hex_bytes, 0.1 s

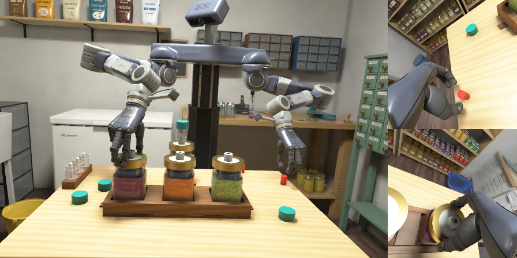R -161 222 686, 0 100 0, -30 0 -95, 82, tips 15 -2 125, 25 96 127, 6 94 125, -10 41 57, -22 41 52. L 344 303 900, -1 100 0, -29 -1 96, 40, tips 15 -19 124, 23 -74 126, 6 -75 125, -10 -40 66, -21 -39 59. Base. Camera 1187, 1 19 98, 100 -5 0

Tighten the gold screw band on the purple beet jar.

80080080080280499A4C080080080080080080080080080080080080080080080080080080080080080093E800800800800800800800800800800800800800800800800800800
